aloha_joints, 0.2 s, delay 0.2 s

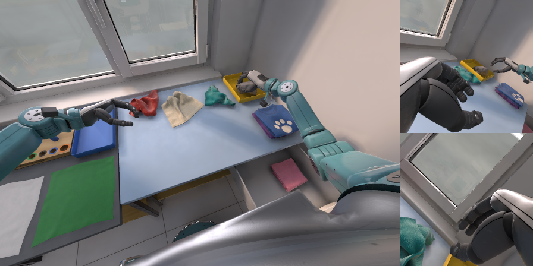R joints 29 37 2 73 83 -34 -51, 649 -427 861, 59 16 -79, 76 20 61, 26, tips 15 26 124, 21 67 125, 4 67 125. L joints 66 41 -66 78 137 -49 -4, 534 77 941, -46 -80 -38, -87 50 0, 28, tips 15 -25 125, 21 -68 125, 4 -68 125. Torso joints 260. Base. Head -20 54. Camera 155 -25 1304, 55 -20 -81, -34 -94 0
[1.159, 0.717, -1.160, 1.365, 2.389, -0.850, -0.076, 0.29, 0.015, -0.025, 0.125, 0.021, -0.068, 0.125, 0.004, -0.068, 0.125, 0.506, 0.639, 0.038, 1.283, 1.449, -0.597, -0.896, 0.27, 0.015, 0.026, 0.124, 0.021, 0.067, 0.125, 0.004, 0.067, 0.125, 0.260, 0.000, 0.000, 0.000, -0.351, 0.951]

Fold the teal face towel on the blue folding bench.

[1.000, 0.666, -0.853, 1.432, 2.109, -0.951, 0.077, 0.29, 0.015, -0.025, 0.124, 0.021, -0.068, 0.125, 0.004, -0.068, 0.125, 0.488, 0.633, 0.083, 1.331, 1.453, -0.610, -0.906, 0.27, 0.015, 0.026, 0.125, 0.021, 0.067, 0.125, 0.004, 0.067, 0.126, 0.218, 0.000, 0.000, 0.000, -0.350, 0.951]
